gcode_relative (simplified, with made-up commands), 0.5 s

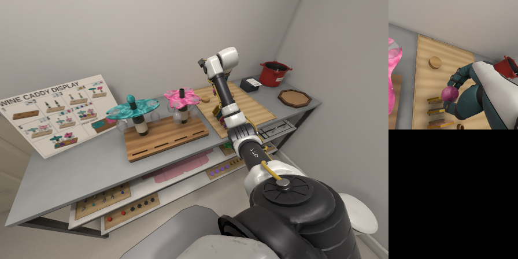R 553 -537 230, 0 -1 -100, 77 -64 1, 28, tips 15 25 124, 24 68 125, 6 69 125, -10 42 56, -22 42 51. Base. Head -35 45. Camera 84 -52 622, 54 -40 -74, -57 -82 3

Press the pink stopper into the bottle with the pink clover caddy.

G91 G1 X41.4 Y98.5 Z51.5 A0.0 B0.0 C0.0 S13.7
